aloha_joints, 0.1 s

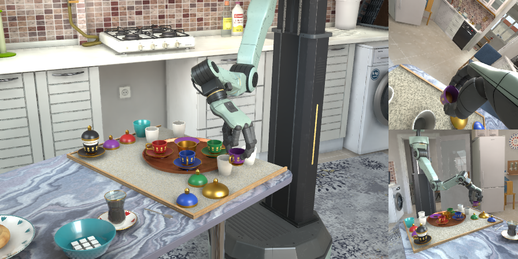R joints -31 31 80 35 -95 -62, 528 418 116, 0 2 -100, -19 98 2, 46, tips 19 24 148, 31 88 150, 8 89 150, -13 51 67. Torso joints 616. Base. Camera 1379 1518 671, -50 -80 -33, -85 53 0
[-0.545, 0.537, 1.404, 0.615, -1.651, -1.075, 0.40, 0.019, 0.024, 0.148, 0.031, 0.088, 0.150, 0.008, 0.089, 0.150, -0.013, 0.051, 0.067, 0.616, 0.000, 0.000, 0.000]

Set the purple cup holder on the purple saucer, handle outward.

[-0.525, 0.467, 1.556, 0.572, -1.648, -0.926, 0.27, 0.020, 0.033, 0.147, 0.031, 0.082, 0.149, 0.008, 0.083, 0.149, -0.013, 0.050, 0.068, 0.616, 0.000, 0.000, 0.000]
